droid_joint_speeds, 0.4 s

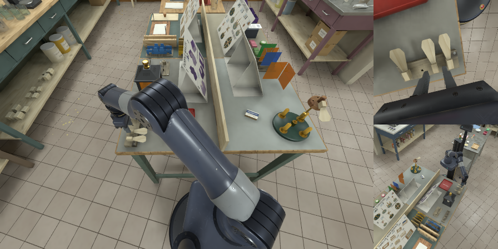R joints -62 62 52 1 66 138, 338 535 944, -1 1 -100, -97 -24 1, 34. Torso joints 578. Base. Camera 9 170 1590, 53 11 -84, 21 -98 0

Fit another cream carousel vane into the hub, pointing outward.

[0.00, 0.11, -0.02, -0.02, -0.10, 0.03, 0.69, 0.000, 0.000, 0.000, 0.000]
